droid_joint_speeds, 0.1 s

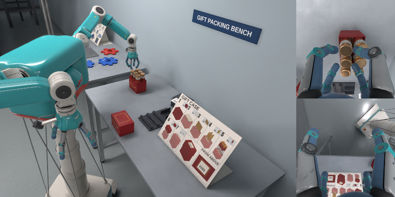R joints 126 100 -115 122 -67 86 129, 338 -397 387, -1 1 -100, 0 100 1, 126, tips 0 -73 123, 72 0 123, 0 72 123, -72 0 123. L joints 42 113 -77 103 -72 53 84, 278 618 193, 1 -1 -100, 4 100 0, 44, tips 0 29 123, 29 0 123, 0 -29 124, -29 0 123. Torso joints 606. Base. Camera 672 -862 916, -14 82 -56, 98 20 4

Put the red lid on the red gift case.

[0.00, 0.00, 0.00, 0.00, 0.00, 0.00, 0.00, 0.00, 0.000, 0.000, 0.000, 0.000, 0.000, 0.000, 0.000, 0.000, 0.000, 0.000, 0.000, 0.000, 0.01, 0.04, 0.03, 0.02, 0.02, 0.04, -0.01, 0.65, 0.000, 0.000, 0.000, 0.000, 0.000, 0.000, 0.000, 0.000, 0.000, 0.000, 0.000, 0.000, 0.000, 0.000, 0.000, 0.00]
